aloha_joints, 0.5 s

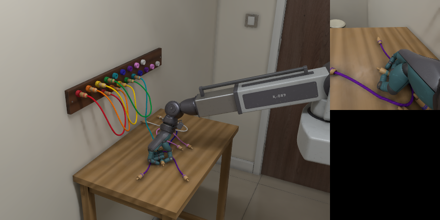R joints -9 72 135 34 -61 -38, 630 212 -2, -35 15 -92, 74 66 -17, 5, tips 18 30 104, 18 64 104, 6 36 87, -8 31 78, -18 32 70. Torso joints 703. Base. Camera 149 1295 784, 36 -83 -42, -91 -40 1
[-0.165, 1.263, 0.135, 0.587, -1.062, -0.656, 0.06, 0.018, 0.030, 0.104, 0.018, 0.064, 0.104, 0.006, 0.036, 0.087, -0.008, 0.031, 0.078, -0.018, 0.032, 0.070, 0.703, 0.000, 0.000, 0.000]

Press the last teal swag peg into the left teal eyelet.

[-0.166, 1.256, 0.136, 0.586, -1.057, -0.658, 0.00, 0.018, 0.037, 0.101, 0.019, 0.055, 0.101, 0.006, 0.035, 0.085, -0.008, 0.031, 0.076, -0.017, 0.032, 0.069, 0.703, 0.000, 0.000, 0.000]
